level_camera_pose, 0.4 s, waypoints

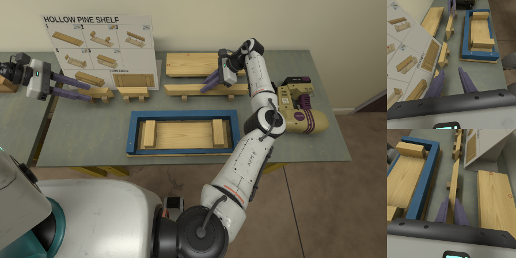R 53 657 497, -60 80 -1, -2 0 100, 18. L -408 580 412, 65 74 18, 27 0 -96, 45. Base. Camera 738, 1 91 41, 100 -1 0
R513664374440580499498500600018 L398645353565574518527500404045 B500500500

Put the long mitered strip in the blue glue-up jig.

R506648365440580499499500600008
